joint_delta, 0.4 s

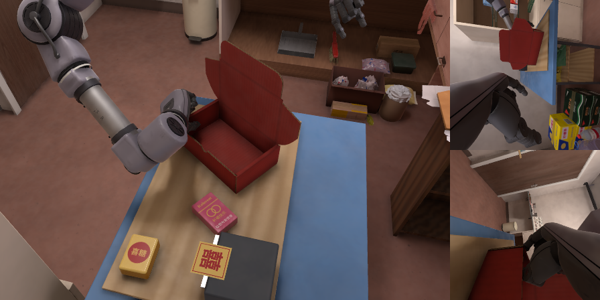R joints -26 47 80 -79 103 -2, 169 -327 883, 14 69 -71, -87 43 24, 12, tips 15 27 124, 22 65 126, 5 44 74, -11 40 66, -27 37 60. L joints -12 15 115 -114 65 65, 398 105 994, 71 -22 -67, 19 97 -11, 51, tips 15 -2 125, 25 -92 126, 5 -44 74, -11 -40 66, -27 -38 60. Torso joints 549. Base. Camera 601 -835 1515, -36 55 -75, 84 55 0

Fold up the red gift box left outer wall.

R500500500500500500491t500504500i500491500m500499500r500500500l500500500 Lt500500499i501500500m500500499r500500499l500500500 B500500500
